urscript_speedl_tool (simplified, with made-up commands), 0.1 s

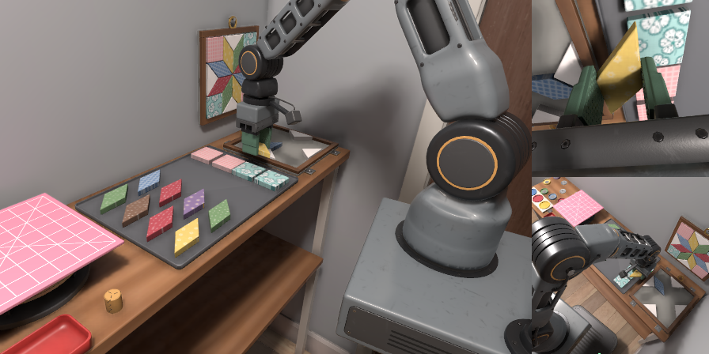R 4 348 804, 1 100 -1, -53 0 -85, 39. Camera 409, 4 47 88, 100 -7 0

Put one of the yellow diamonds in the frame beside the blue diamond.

speedl(in_tool([-0.062, -0.197, 0.002, 0.00, 0.01, -1.10]), a=5)
rq_move(157)
